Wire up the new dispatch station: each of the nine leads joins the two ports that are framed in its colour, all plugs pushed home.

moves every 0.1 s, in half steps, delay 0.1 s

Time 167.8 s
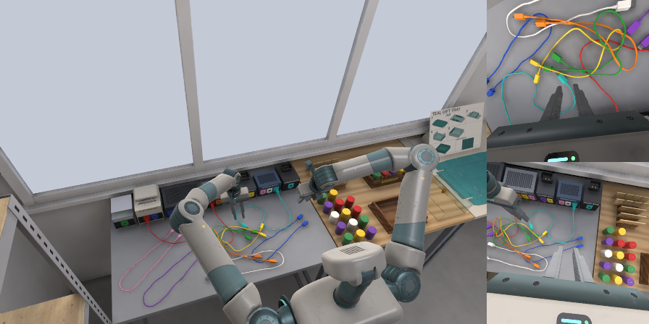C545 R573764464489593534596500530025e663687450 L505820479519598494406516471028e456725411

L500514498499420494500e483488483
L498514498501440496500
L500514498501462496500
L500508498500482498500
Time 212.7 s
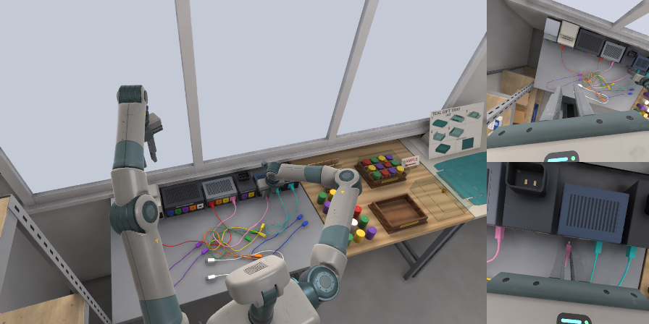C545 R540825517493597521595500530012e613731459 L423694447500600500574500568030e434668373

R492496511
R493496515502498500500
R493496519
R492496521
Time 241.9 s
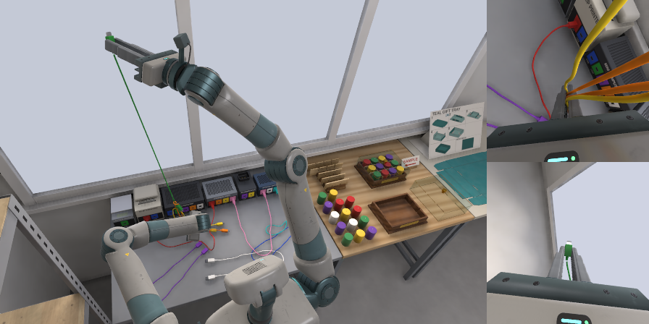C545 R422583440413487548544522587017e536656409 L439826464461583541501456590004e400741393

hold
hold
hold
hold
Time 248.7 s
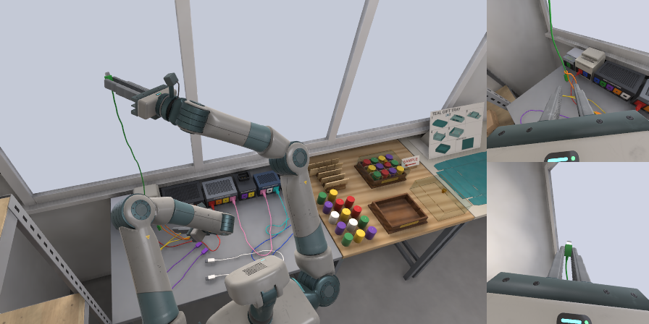C545 R412613445411492546543523587017e541665425 L440774435426558534541499591030e426686387

hold
hold
hold
hold
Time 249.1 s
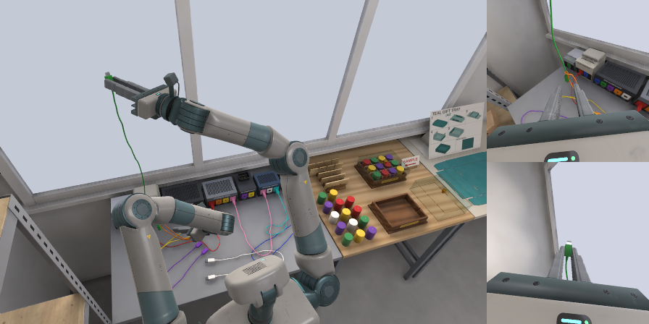C545 R411613445411492546543523587017e541665426 L440774435425557533541500591030e427685387

hold
L502500498
R501496496
hold
L502498498
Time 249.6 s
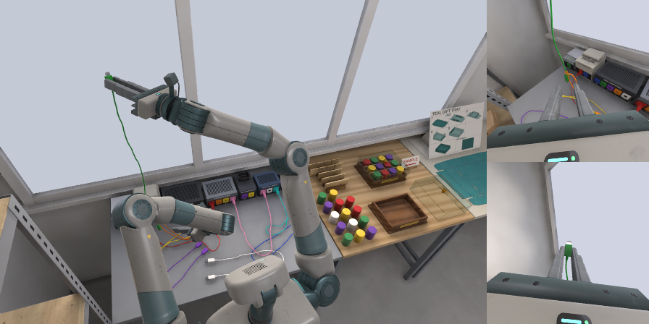C545 R412613445411492546543523587017e541665426 L440774435425557533541500591030e427685387

hold
hold
L507496483
L512492464
L523484433e517474485
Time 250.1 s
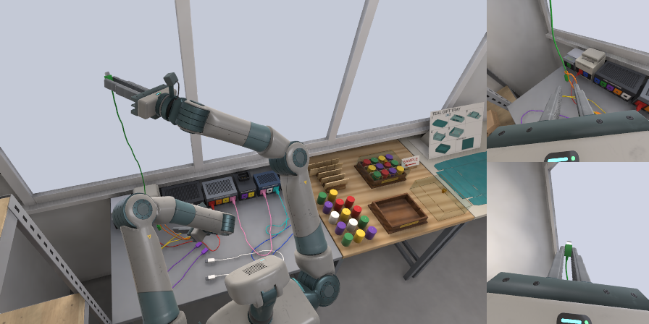C545 R411613445411492546543523587017e541664425 L440774435425558533540500591030e428685387

L532474406e544442469
L533460386e546426453
L528444379e532424440
L513424385e504428426
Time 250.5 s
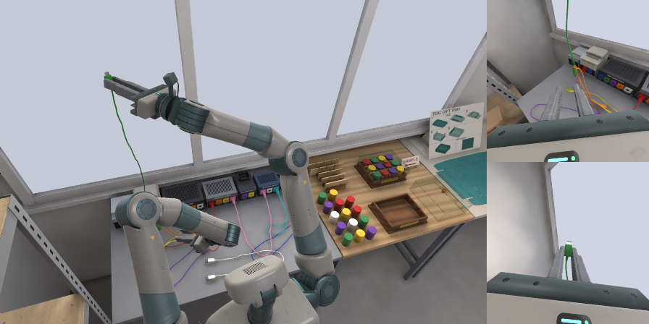C545 R411612445411492546543523587017e541664425 L446770420425557534541499591030e434676382

L501410395e485428408
L492400401e471430394
L490396403e464436385
L489398407e461442382
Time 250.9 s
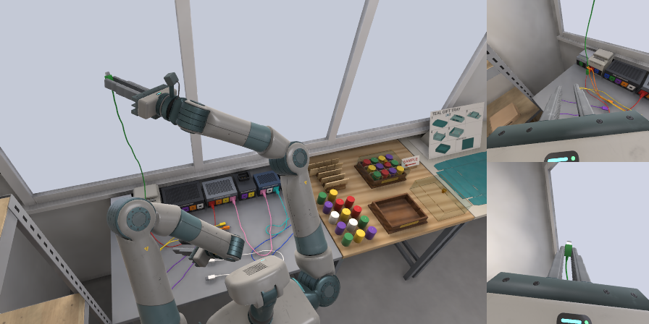C545 R412613445411492546543523587017e541665425 L447755401426557534541499591030e434662366

R503498496 L492404414e464454387
L493424432e470468410
L496448453e480482438
L498472475
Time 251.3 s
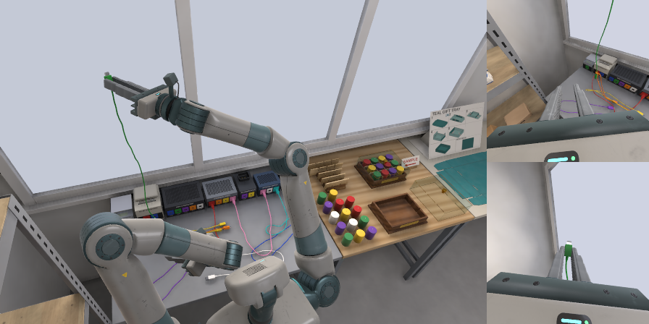C545 R411612445411492546543523587017e541665425 L446737384426558534541499591030e427652342

hold
hold
hold
hold
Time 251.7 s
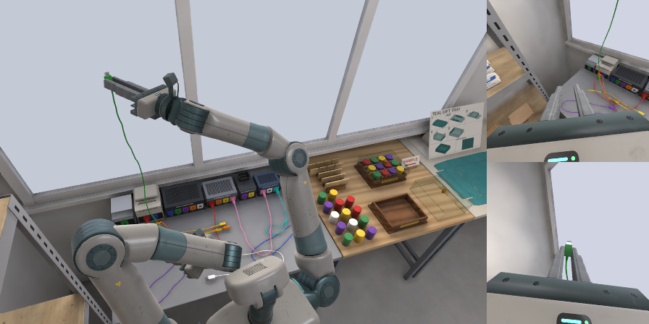C545 R411613445411492546543523587017e541665425 L445735383425558533541500591030e427652340

R497512491
R488534486
R475570478497500495500
R462598471495498493500
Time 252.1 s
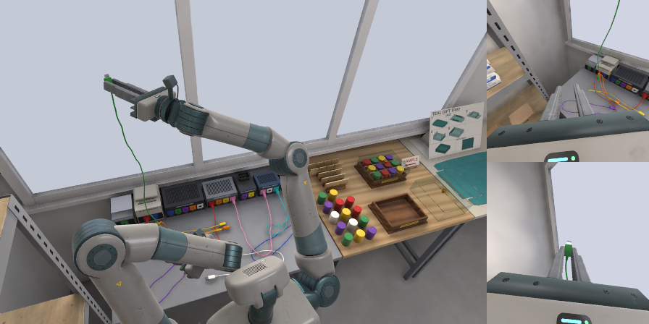C545 R410615444411492546543523587017e541665426 L445735382425557533540500591030e427652340

R456620462492496487500
R458632459489494480500
R473636455483494471500
R492638452476494464500
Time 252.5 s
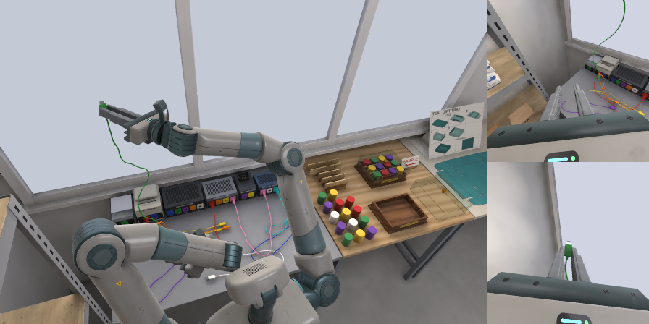C545 R403635438410500544543524587017e538669429 L445735383425558533541500591030e427652341

R514636450469496454500
R533636449466496450500
R543634446468498450500
R545632447471498455500
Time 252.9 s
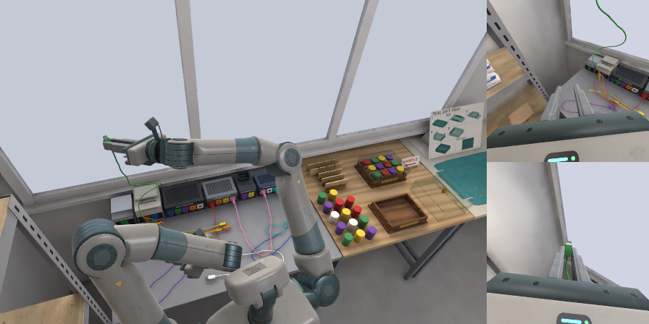C545 R405664429414535538548527584017e537670430 L445735383425558533541500591030e427652340

R545632447474500459500
R547632449474500461500
R547634451474500459500e488518512
R545636459474502459500e483522515
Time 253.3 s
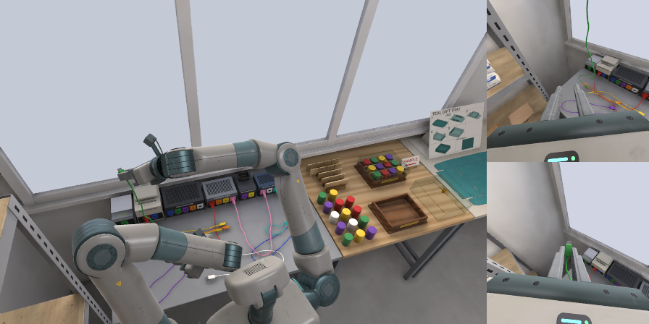C545 R413688420426561530555527579017e536673433 L445735383425558533541500591030e427652341

R543638475476504460500e477528518
R540640492478508462500e474538524
R536642514480512462500e471546528
R531638534484514465500e471550530
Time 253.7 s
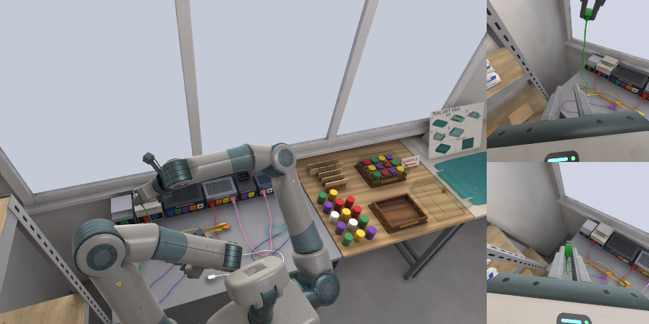C545 R420714416445581522563523574017e532679436 L445735383425558533541500591030e427652341

R526632553487518469500e472552532
R523626567490520474500e476554533
R522624577494522477500
R521622581495524479500
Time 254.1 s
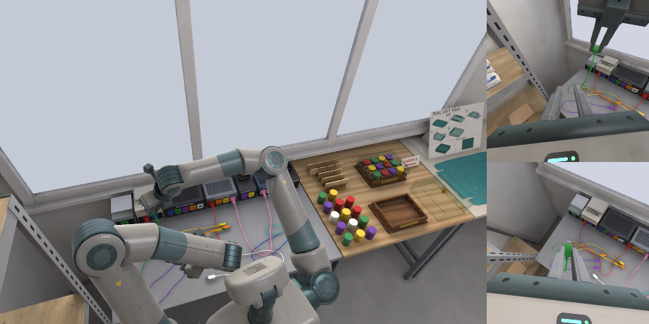C545 R424739426464591520575516564017e528688442 L445735383425558533541500591030e427652341

R519622580499526480500
R519620580501530482500
R519620580503530484500
R519620580504530488500e479556519
